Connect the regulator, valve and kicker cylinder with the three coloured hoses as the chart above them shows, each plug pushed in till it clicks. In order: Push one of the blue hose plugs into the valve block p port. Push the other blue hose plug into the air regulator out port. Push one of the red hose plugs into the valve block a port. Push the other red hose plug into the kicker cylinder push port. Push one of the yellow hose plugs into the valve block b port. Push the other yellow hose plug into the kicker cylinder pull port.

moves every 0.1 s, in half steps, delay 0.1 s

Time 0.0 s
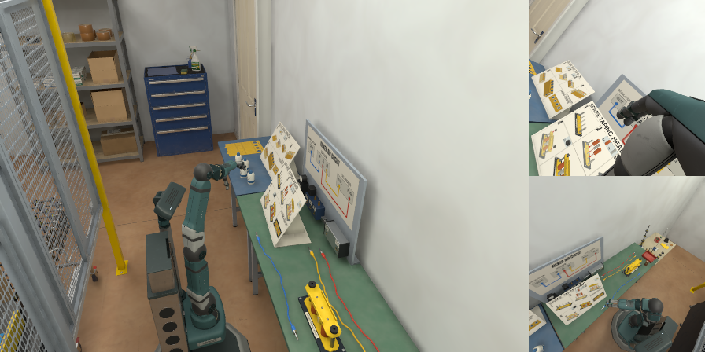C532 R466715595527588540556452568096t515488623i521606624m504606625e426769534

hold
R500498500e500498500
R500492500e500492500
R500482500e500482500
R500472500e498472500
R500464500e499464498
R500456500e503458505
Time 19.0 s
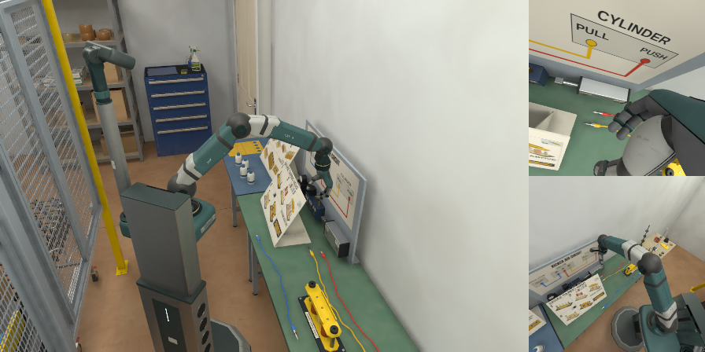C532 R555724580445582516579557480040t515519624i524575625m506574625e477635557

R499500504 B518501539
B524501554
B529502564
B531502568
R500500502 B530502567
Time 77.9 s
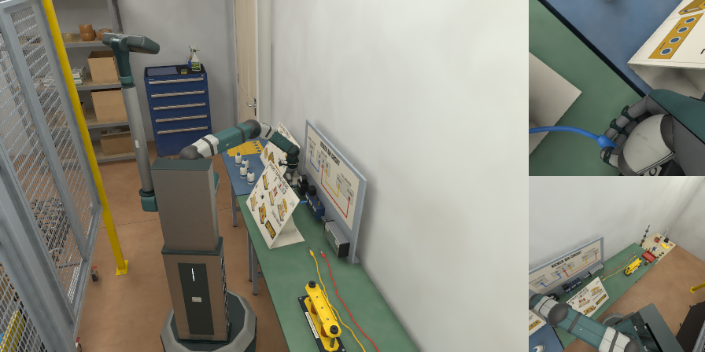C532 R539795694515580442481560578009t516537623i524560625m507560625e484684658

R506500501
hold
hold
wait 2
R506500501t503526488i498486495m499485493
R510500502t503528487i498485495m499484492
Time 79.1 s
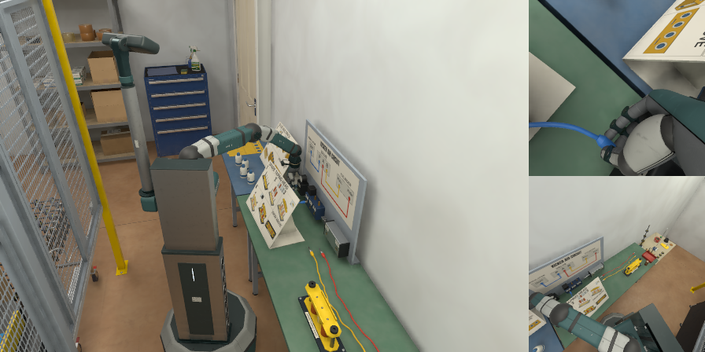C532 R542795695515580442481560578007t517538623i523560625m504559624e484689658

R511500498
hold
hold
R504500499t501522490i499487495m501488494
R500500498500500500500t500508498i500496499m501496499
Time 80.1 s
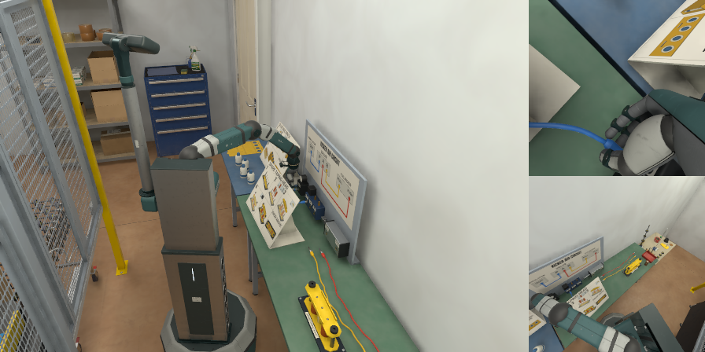C532 R540796694518580444479559578014t516534623i523563625m503563625e484684658

hold
hold
Rt499496501i501496500m503497501
hold
Ri501495500
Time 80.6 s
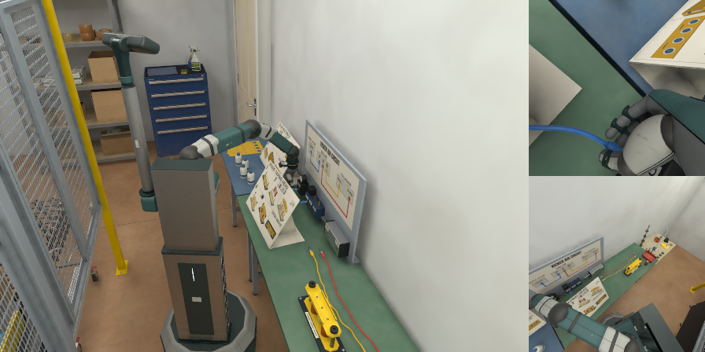C532 R539796694518580444479559578015t516531624i524561625m506561625e483683658

Ri500495500m501495500
Ri500495500m500494500
Ri500495500m500499500
Ri500495500m500501499
Rt500506499i499497499m500494498
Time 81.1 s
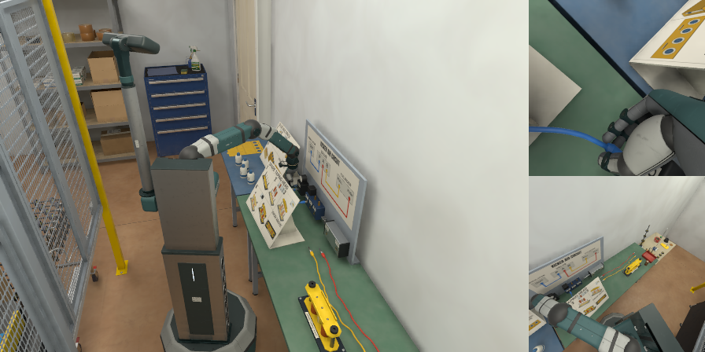C532 R539796694518580444479559578012t515530624i524554626m507559626e483683658

R500500498t502522493i497490495m499486494
Rt504532486i496485492m498481491
Rt503529487i497486493
R506498501t503529487
R509498504t503529487i497485493m495482491
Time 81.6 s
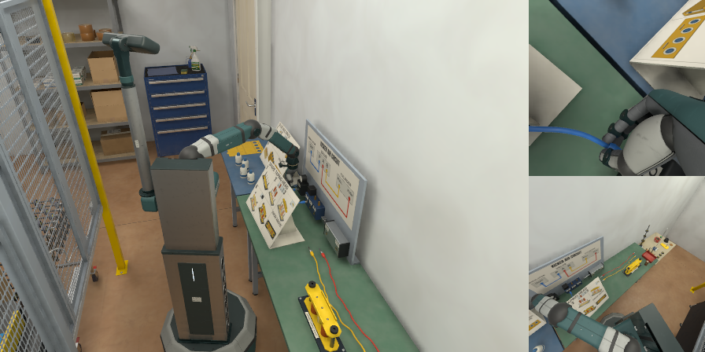C532 R539796694518580443479559578005t517534623i524552625m510557626e484684658

R511500507t503532485i496483493m495480490
R515500508t503536482i494482492m494478488
R517498506t503540478i493479490m495476486
R521496505i498476488m496475486
R524496504
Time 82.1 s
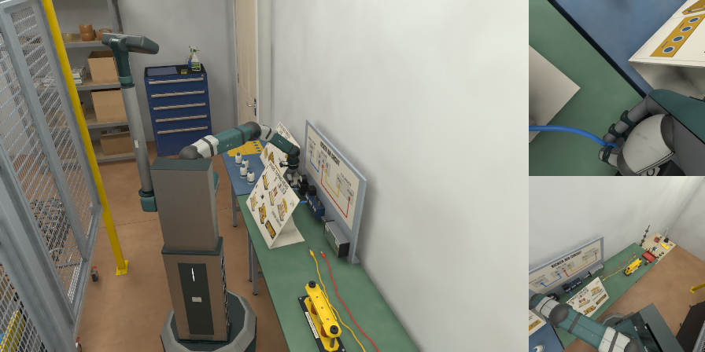C532 R540796694518580443479560577005t518536623i524553626m507557627e484687658

R526494504t503540478m497474485
R526496504
R520500503
R517498504
R519500505
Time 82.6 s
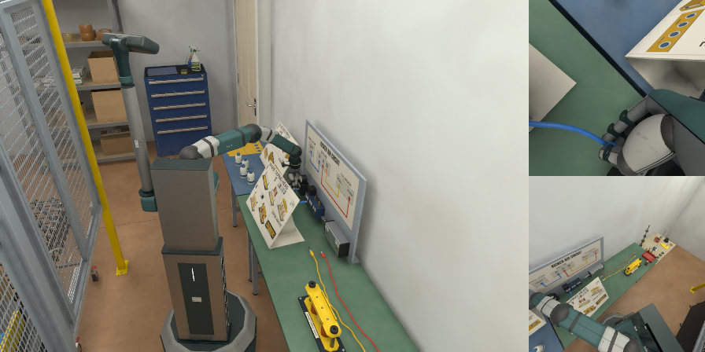C532 R543796695518580443478560577004t518536623i524554626m507557627e484689658

R523498506
R525498508
R525498506
R522498503
R508496500
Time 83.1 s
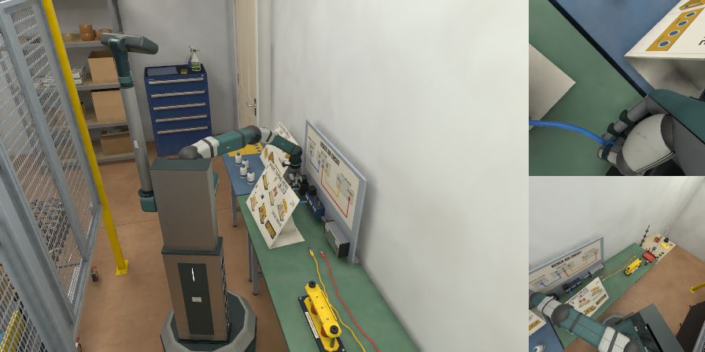C532 R543796695517580443478560577005t520536623i524554626m507557627e485691658

R497496497i493475488m497473484
R493498496
R491498496
R492498498
hold
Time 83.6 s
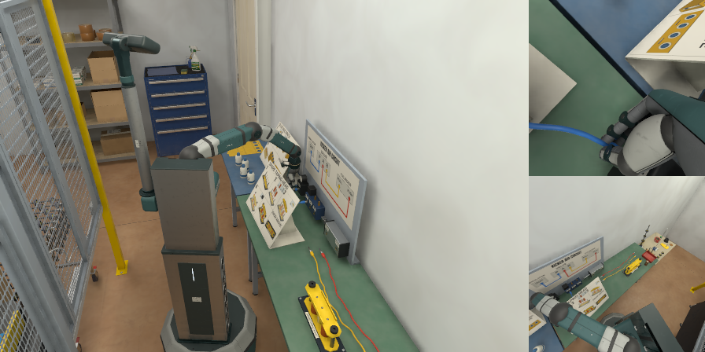C532 R542796695519580444479559578003t517536623i524551626m506557628e484686658

hold
R499500498t504539479m498475485
R500500498t502530486i496486493m498480488
Rt499508497i500503498m500497495
R498498500t498492501i500514500m500509498
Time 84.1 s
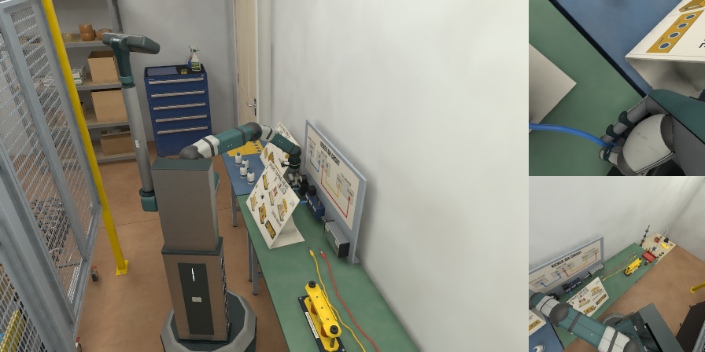C532 R542796695518580444479559578004t518536623i526551625m508558627e484687658

R495492505t497490501i498515500m499509498
R491484510t497488501i499515500m499508498
R491474510t498494501i499507501m499504500
R490468506500502498500t500499500i499502500m500501500
R487454501505508495500t500501500m500499501
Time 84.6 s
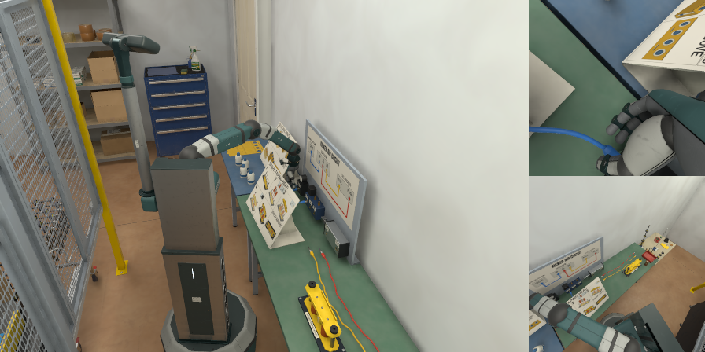C532 R541791696519581444480559578028t515526624i524568626m506568625e483682658

R485442494508516492500
R486428482511522488500i500499500
R490420473514524487500
R498416467516526483500
R505414462519526482500
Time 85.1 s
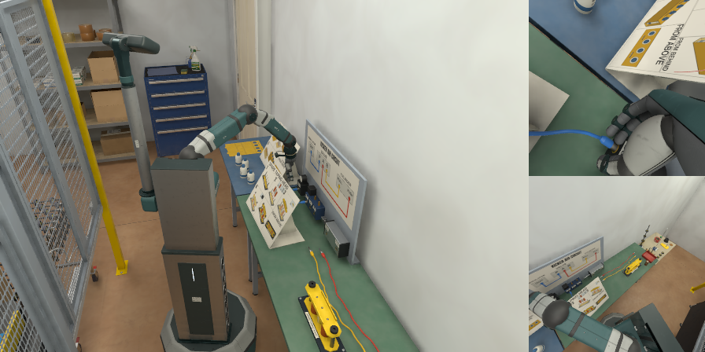C532 R538773692518585450502551586025t515527624i524567625m506567626e477657652

R514414458519524482500
R519412455517522481500
R526412453517522481500
R528414453519522480500
R528418453519522480500
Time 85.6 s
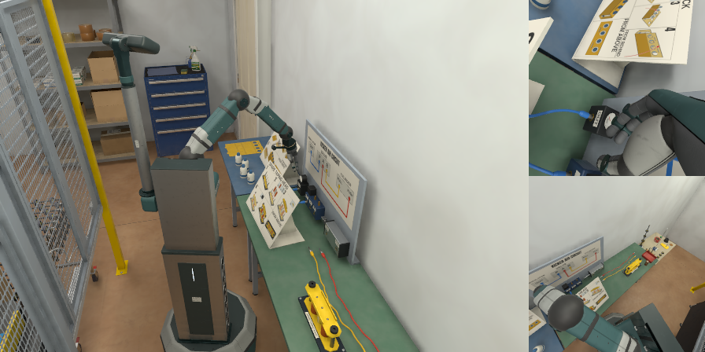C532 R543750681524589461528533590025t515527624i524567625m506567626e469637639

R526422453519522480500
R524430454519522480500
R519442457519520482500
R511456466516516485500
R505470472513514489500
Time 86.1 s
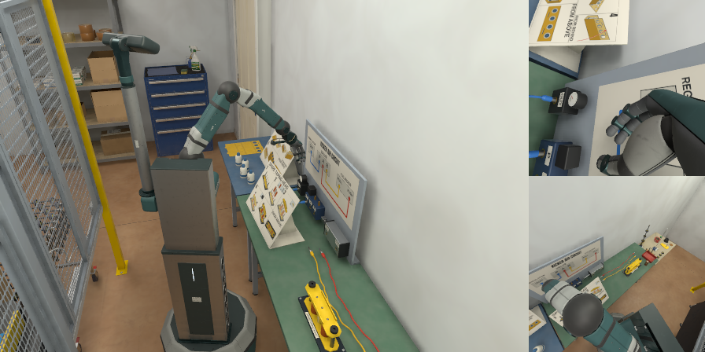C532 R549733671533590470548511587025t515527624i524567625m506567626e460626628

R501482480510512492500
R498490485508508494500
R498494491505504497500
hold
R502500500500500500500
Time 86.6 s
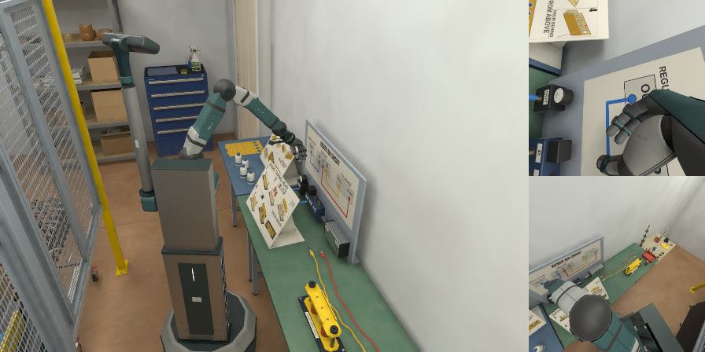C532 R548731668535590474554503584025t515527624i524567625m506567626e457624626

R502500500
hold
hold
B500500503
B500500513
B500500528
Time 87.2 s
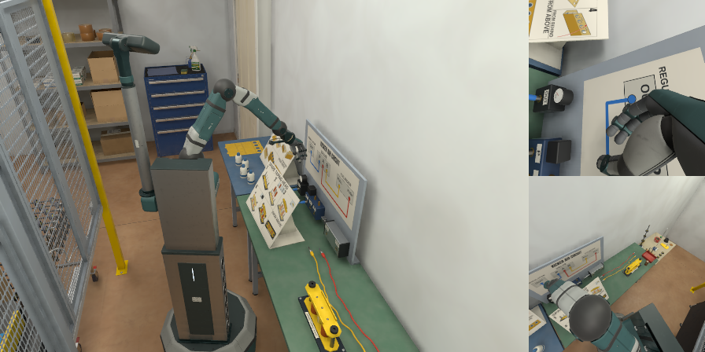C532 R548731670535590474553503585025t515527624i524567625m506567626e457624626

R498500501 B500500543
B500500555
R498500501 B500500565
B500500572
B500500576
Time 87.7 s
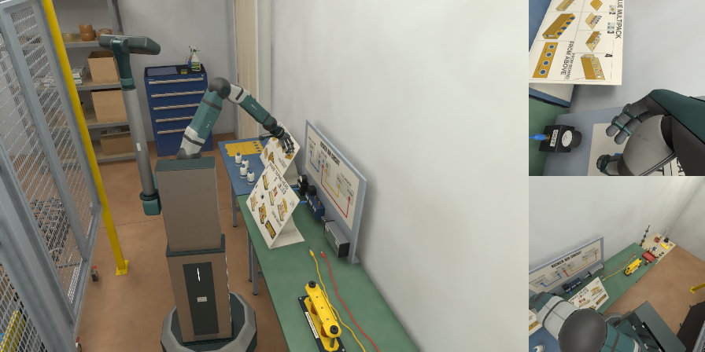C532 R529731695540590482534503594025t515527624i524567625m506567626e449624634

B500500576
B500500573
B500500567
B500500557
B499500546
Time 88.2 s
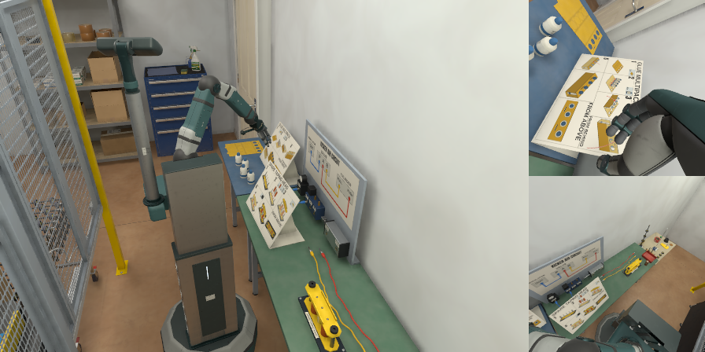C532 R499731720543590493510503599025t515527624i524567625m506567626e437624641

B499500532
R502500500 B500500517
R502500499 B497500503
B489500495
B478500490
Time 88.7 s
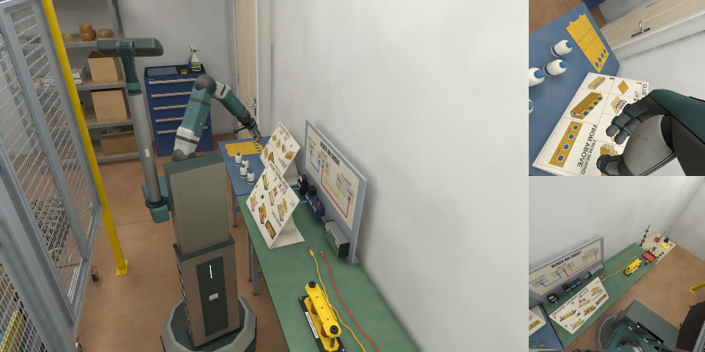C532 R493731723543590495505504600025t515527624i524567625m506567626e435624640

B467501486
B457501482
B449501480
B442501477
R500498498 B436501473
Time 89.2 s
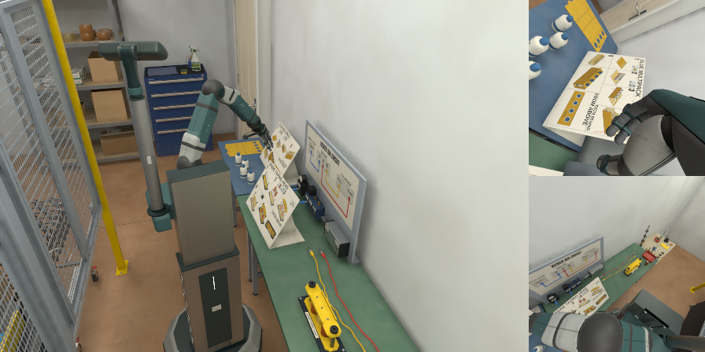C532 R512731696543590492512504599025t515527624i524567625m506567626e449624618

B432502471
B430502469
R500500498 B430502470
R500500500 B432502471
B436502472
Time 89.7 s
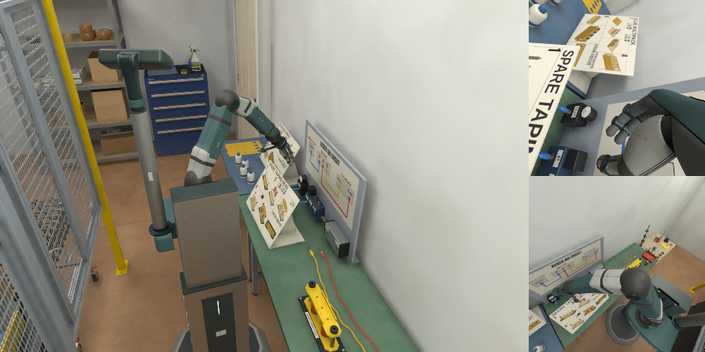C532 R538731652542590487522504597025t515527624i524567625m506567626e466624582

B442501475
B449501479
B457501481
R497500503 B467501485
B478500491
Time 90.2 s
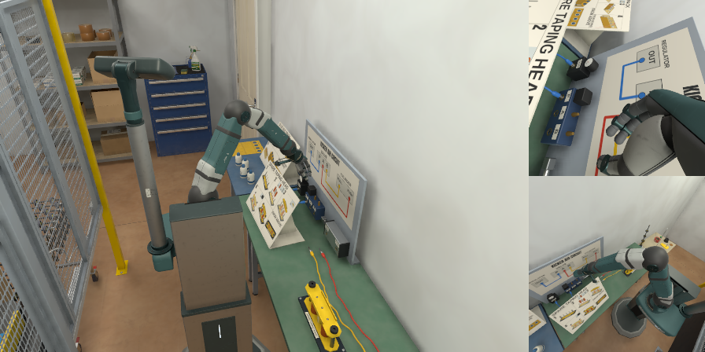C532 R553731620540590484530503595025t515527624i524567625m506567626e477624555

R499500504 B489500496
hold
hold
hold
R500500498
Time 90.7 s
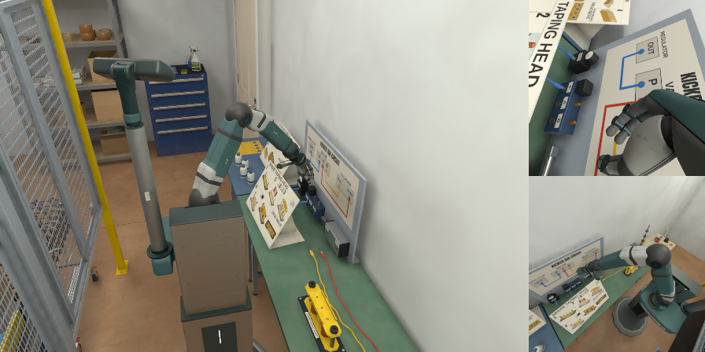C532 R554731617540590484530504595025t515527624i524567625m506567626e477624552

hold
hold
R501508494502504500500
R504518484506510501500
R507528473510514502500
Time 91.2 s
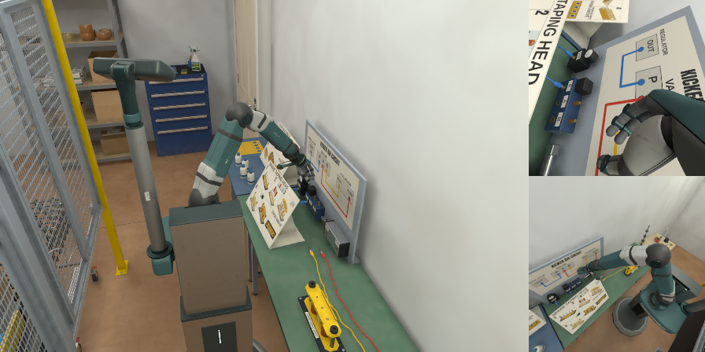C532 R555732615539591484533502594025t515527624i524567625m506567626e478624552

R509538465512518501500
R511548455516524502500
R513558448520528503500
R513562446522530503500
R513562446522530503500
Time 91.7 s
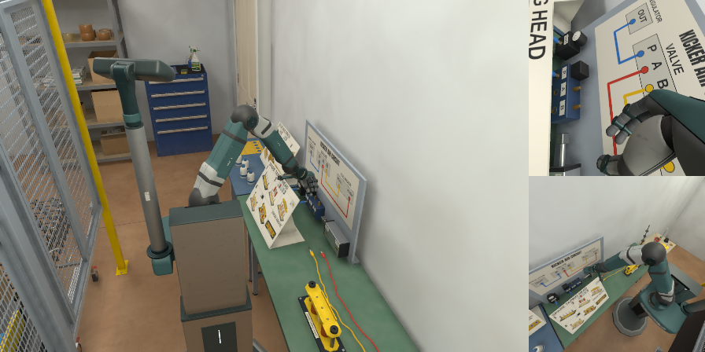C532 R558745604534593490553489584025t515527624i524567625m506567626e485627552

R514560444522530501500
R514560442522530501500
R514562442522530501500
R514562442522530501500
R514562442523530499500
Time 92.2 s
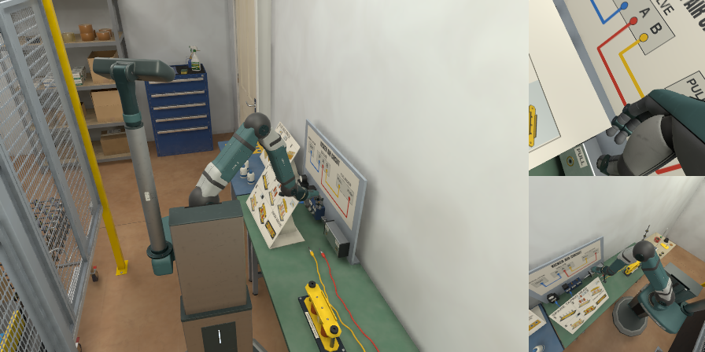C532 R561761590531595501574475563025t515527624i524567625m506567626e497636552

R512562441523528499500
R512562443525528500500
R514560444525528500500
R513558446523526497500
R510552451519522497500
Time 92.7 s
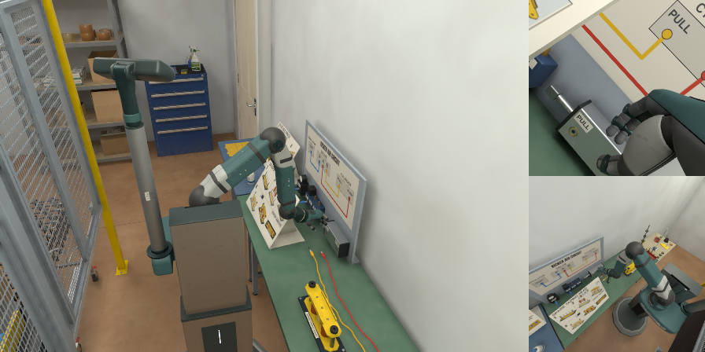C532 R564777577533593514586464535025t515527624i524567625m506567626e511651550

R508544459517518498500
R506534467513516499500
R506524477508510500500
R504516484506508499500
R502508492
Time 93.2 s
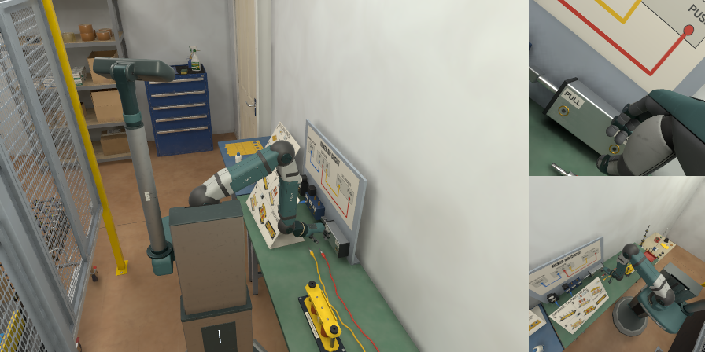C532 R566785570536591520590461521025t515527624i524567625m506567626e517661548

hold
hold
hold
R502508499497500505500
R506516501495500513500
R512526503492500523500
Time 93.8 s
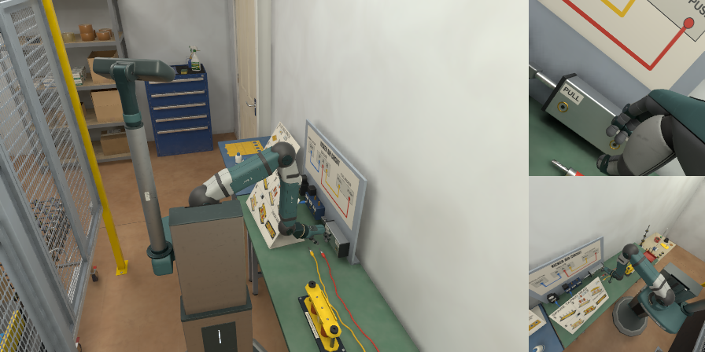C532 R566787569532593519591465521025t515527624i524567625m506567626e517661548

R516536504490500531500
R516546504489500534500
R516552504488500534500
R514554501491500527500
R508550500493500519500
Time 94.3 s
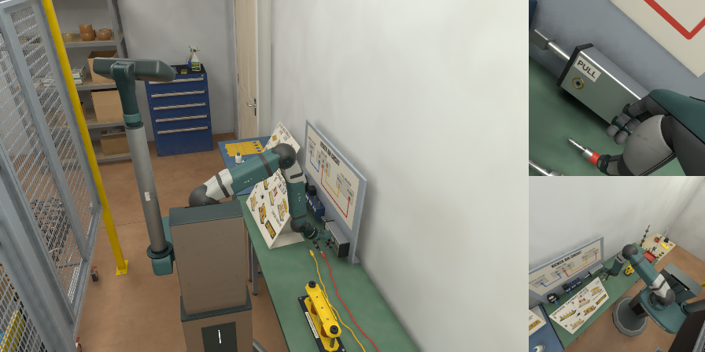C532 R569800570505599510597492522025t515527624i524567625m506567626e519665548

R504536501
R500524500499500504500
R498514500
R497506497
R495504497
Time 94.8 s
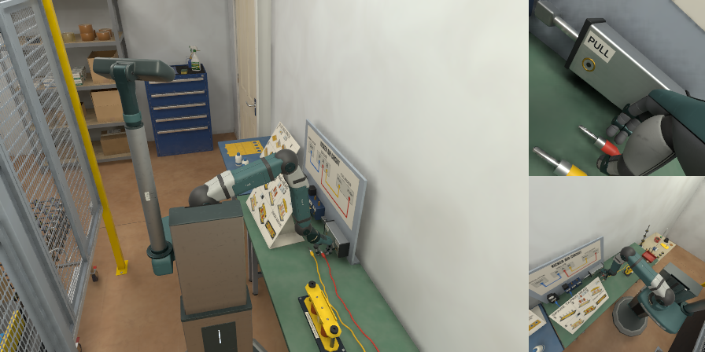C532 R569806570501600508597497522025t515527624i524567625m506567626e520669549

R494506499
R496510499
R498512500
R498510500
hold
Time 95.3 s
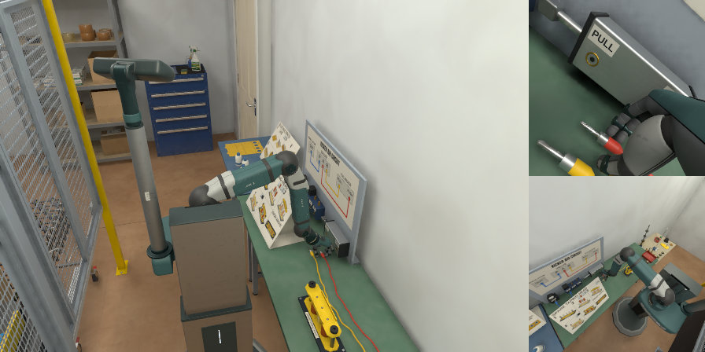C532 R568808570501600508597497522025t515527624i524567625m506567625e521671549

hold
R504504501
R507504504
hold
hold
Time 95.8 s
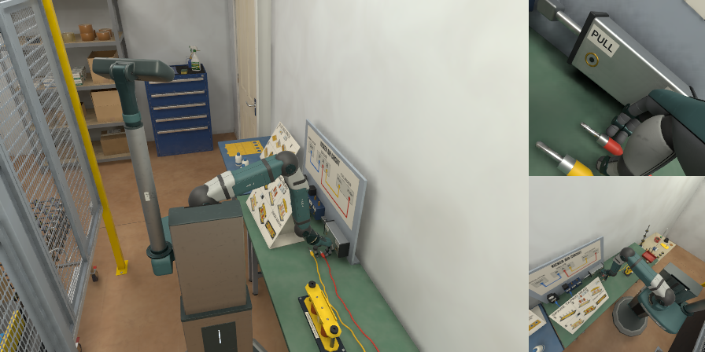C532 R569808570501600508597498522027t514524624i524567625m506566625e521671549

Rt501506500i500496500m500495500
R502504500
Ri500496500m500495500
Rt501508499i500496500m500495500
Rt501508499i500496500m500495500
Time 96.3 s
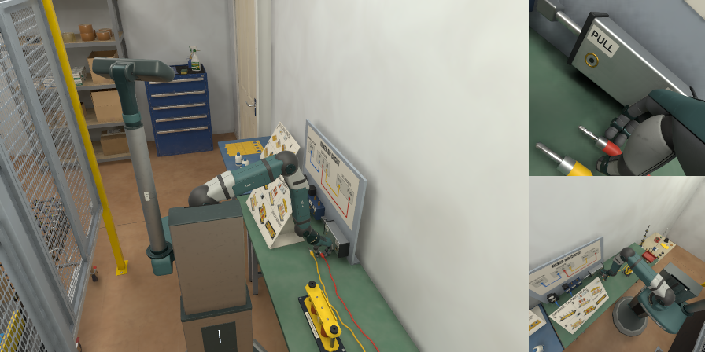C532 R569808570500600508597498522021t514525625i524562625m506561626e521671549

Ri500496500m500495500
Rt500507500i500495500m500495500
Rt500501500i500495500m500499500
Ri500495500
Rt500507498i500498499m500497498
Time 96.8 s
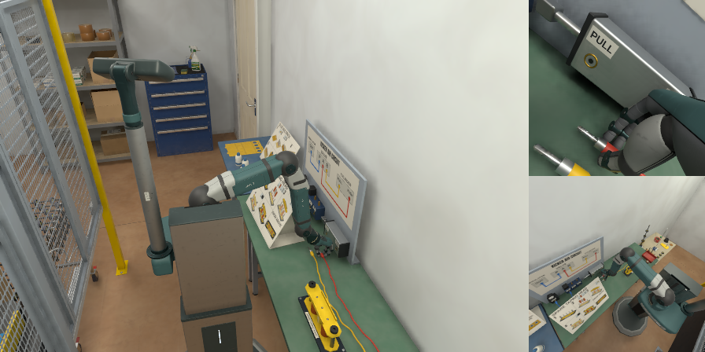C532 R570808570501600508597497522012t515530625i524556626m506557626e521671549

Rt501516496i499495498m500493497
Rt502524492i498492496m499489495
R500502500t502527490i497490495m499488494
R500494500i497489495
R500484500t502525491
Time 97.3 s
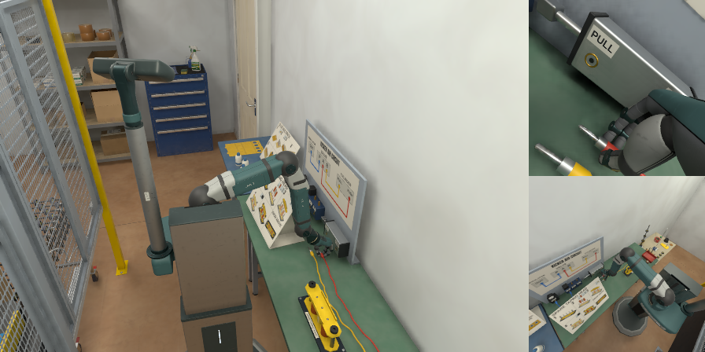C532 R569808570501600508597498522009t515533624i523556625m507557625e521671549

R498464500501502502500
R494446501501504506500
R488426507503506511500
R481416520504508516500
R476416537507512520500
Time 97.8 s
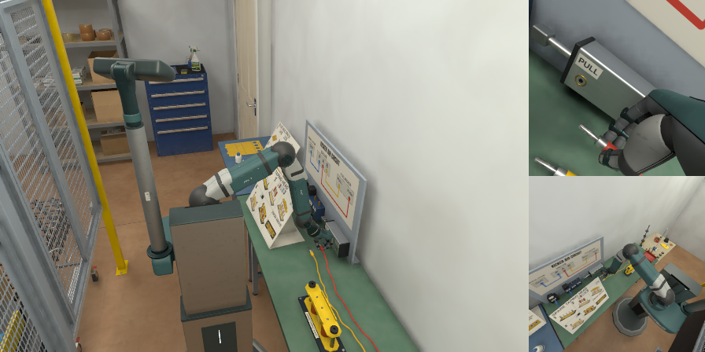C532 R567793572494599510598504518009t515533625i523556625m507557625e515656548

R475422553508514525500
R473436569510516527500
R472448582509518529500
R472462588507520529500
R475472595508522527500
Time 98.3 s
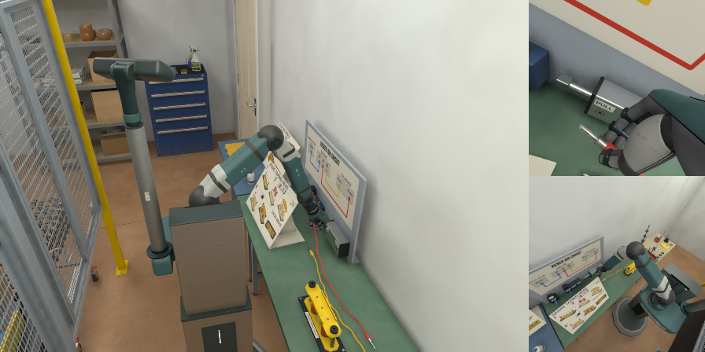C532 R559777590474594521597526504009t515533625i523556625m507557625e505645554

R476482597506524524500
R476488599504526524500
R476496599503528523500
R476504599503530523500
R479508596502532519500
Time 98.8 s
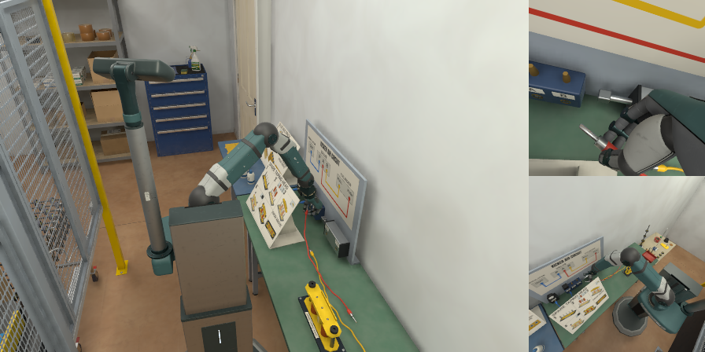C532 R552774615461586532587546483009t515533625i523556625m507557625e501649565

R480512590500532518500
R482516582500534516500
R483518576501534515500
R485520570499536512500
R487522563499536512500
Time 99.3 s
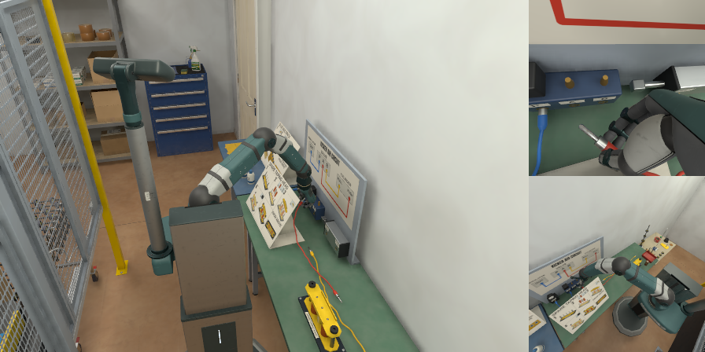C532 R548778637460580544570558458009t515533625i523556625m507557625e499660577

R489524555500536510500
R491526547500536508500
R492526539500538508500
R495526530499538506500
R495526519499538506500
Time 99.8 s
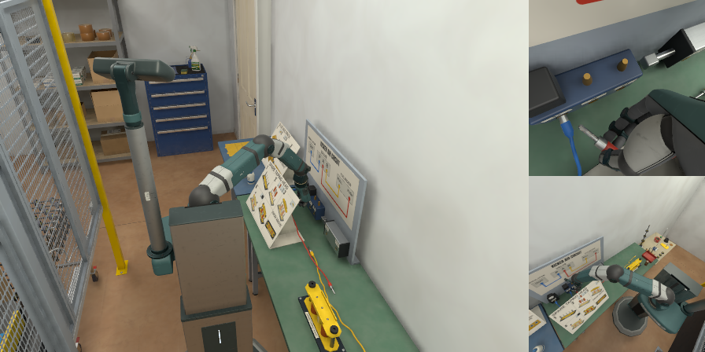C532 R546785649471578555548562437009t515533625i523556625m507557625e498672584

R497528512501538504500
R500530500501536504500
R504528491501534502500
R505526481501528502500
R506522475500522502500
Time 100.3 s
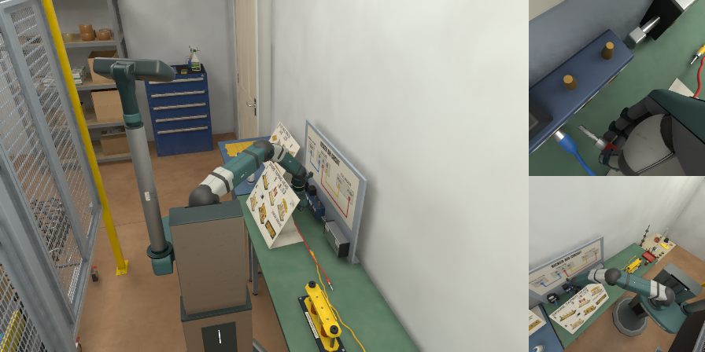C532 R547792649487578562525563426009t515533625i523556625m507557625e498677585

R508518477500514500500
R507514481500508500500
R503508488500504500500
hold
hold
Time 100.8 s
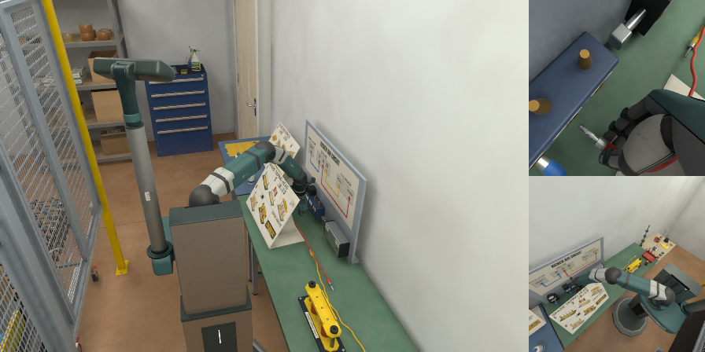C532 R548795645491577563519563425009t515533625i523556625m507557625e500677584

hold
R504502501500498500500
R508502500500496498500
R512502501
R512500501
R510500502
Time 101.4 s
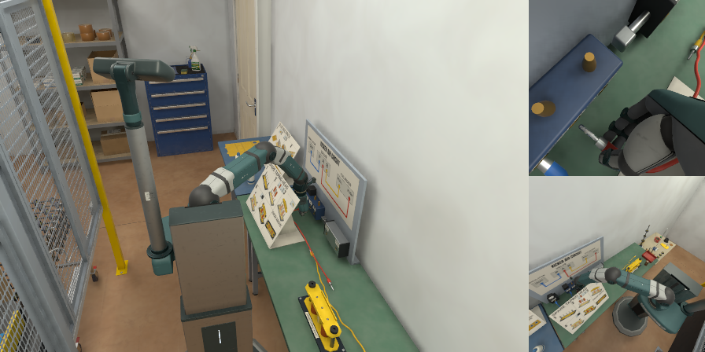C532 R550796645490577563520563425009t515533625i523556625m507557625e500679584

R512500503500500500500
R510500502
R508500502
R506500501
hold
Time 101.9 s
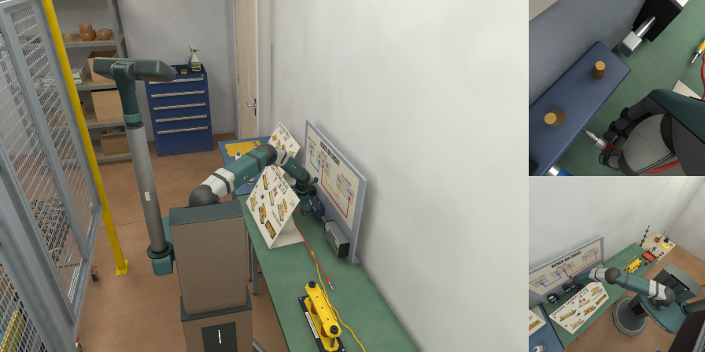C532 R552796646490577563521563425009t515533625i523556625m507557625e501681584

hold
hold
R504498501t504533485i497485494m498483492
R510500502t504535483i497484493m498482491
R512500503
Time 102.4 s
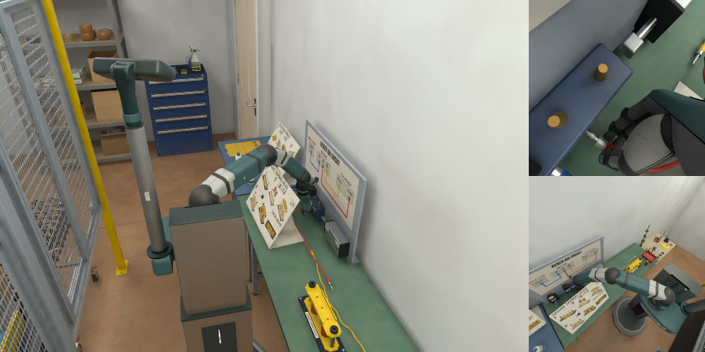C532 R553796646490577563521563425008t515533624i523556625m507556625e501682584

R512498503t504535483i497484493m498482490
R514498503
R514500503
R514500503
hold
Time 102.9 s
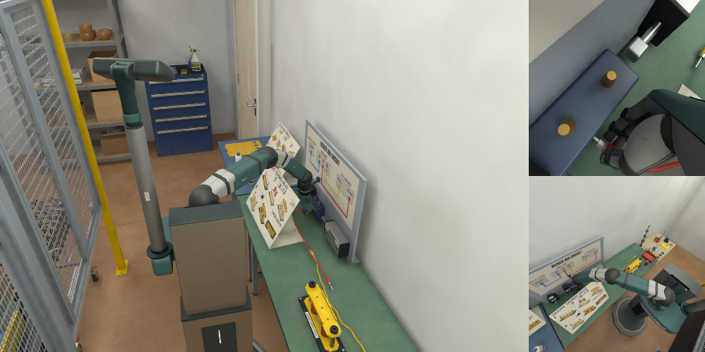C532 R555796646490578562521563425008t514533624i523556625m506557626e502684584

R508498502
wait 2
R504500501t503519494i499492497m500490496
R500500500t500499500i500499500m500499500
R492500500t500498500i500502500m500502500
R483500502502502500500t500497500i500504500m499504500
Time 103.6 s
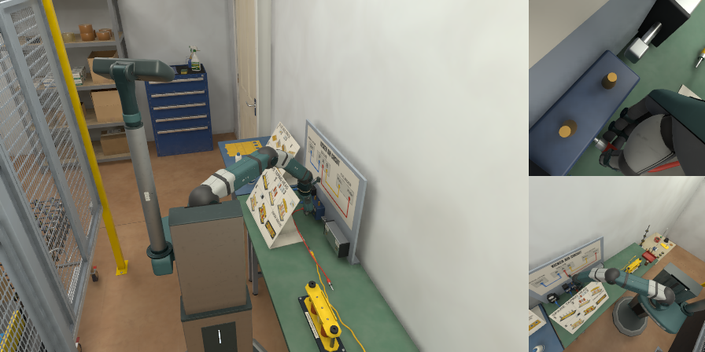C532 R555796646491577563520563425012t514531625i524557625m506558626e502683584

R477500503t500496499i500507499m500508499
R481500502i500507500
R492500500500500500500t501499500i500507500m500504500
R498500500t501501500i500502500
Ri500499500m500499500
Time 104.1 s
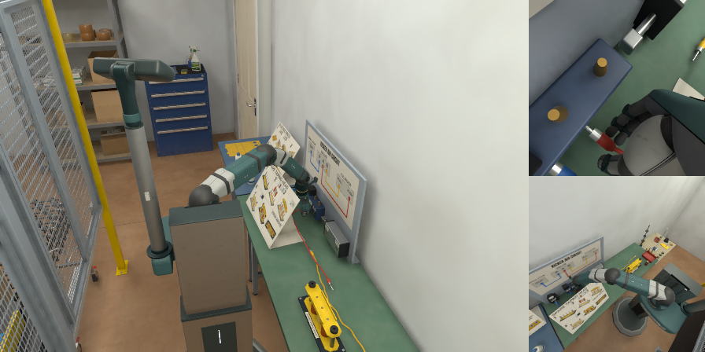C532 R552796647491577563520563425023t515528624i524566625m506565626e501681584

Rt501506500i500496500m500494499
Rt500505500
R500500498i500496500m500495500
Rt500504500i500496500m500496500
Ri500496500m500496500
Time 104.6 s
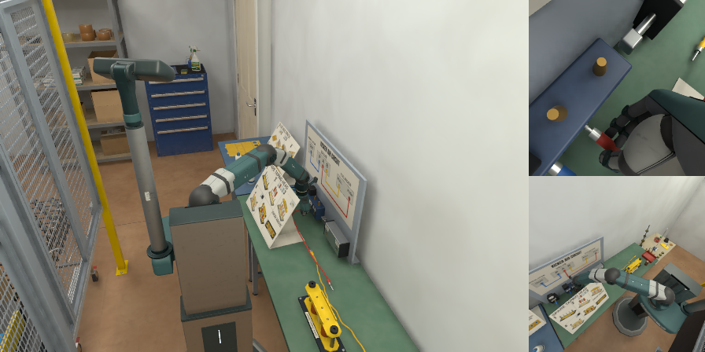C532 R552796646491577563520563425012t515533624i524561625m506559625e501681584

Rt500499500i500501500m500495500
Rm500495500
Rm500495500
R502500500m500494499
R502500500m500494499
